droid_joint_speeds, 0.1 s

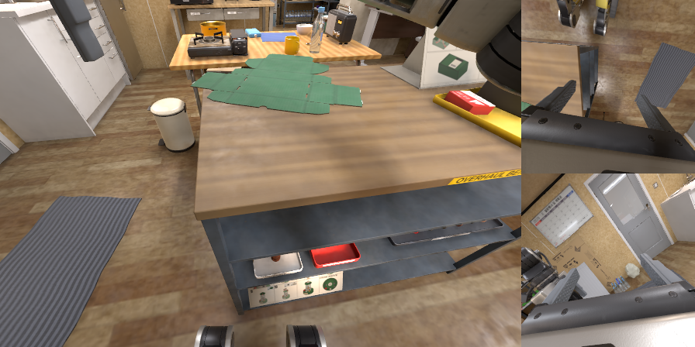R joints 105 13 -89 61 4 41 -53, 537 133 1132, 1 100 7, 91 2 -42, 110. L joints -21 136 56 102 138 -101 48, 339 219 1048, 0 0 -100, 0 100 0, 110. Torso joints 224. Base. Head 0 46. Camera 121 -1 1099, 70 0 -72, -1 -100 0

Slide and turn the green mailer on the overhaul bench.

[-0.20, 0.04, 0.13, -0.06, 0.78, -0.98, 1.32, 0.00, 0.00, 0.00, 0.00, 0.00, 0.00, 0.00, 0.00, 0.00, 0.000, 0.000, 0.000, 0.00, 0.00, 0.00]
